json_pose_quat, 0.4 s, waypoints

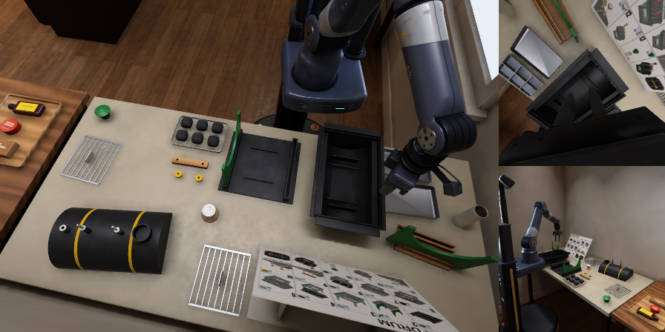R 521 127 993, -1 -1 -100, 81 -58 0, 29. Base. Camera 818 -218 1630, -47 0 -88, -3 100 1
{"arm": {"position": [0.521, 0.127, 0.993], "rotation": [0.001, 0.889, 0.458, -0.004], "gripper": 0.029}, "base": [0.000, 0.000, 0.000]}

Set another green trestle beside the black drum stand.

{"arm": {"position": [0.582, 0.272, 0.944], "rotation": [0.002, 0.832, 0.555, 0.000]}}
